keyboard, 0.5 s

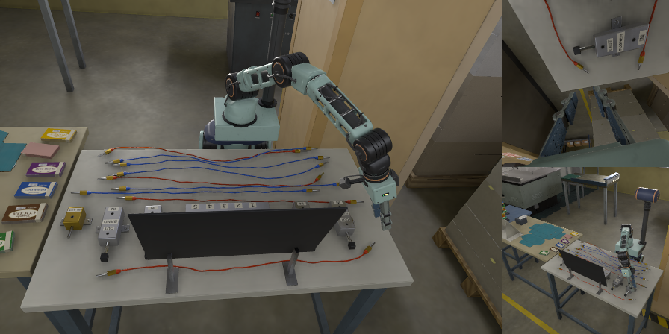R 449 731 610, 41 91 -2, -14 9 99, 40. Base. Camera 1809, 6 68 73, 100 -9 0

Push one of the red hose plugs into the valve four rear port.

> d3 f48 s13 i5 q2 l4
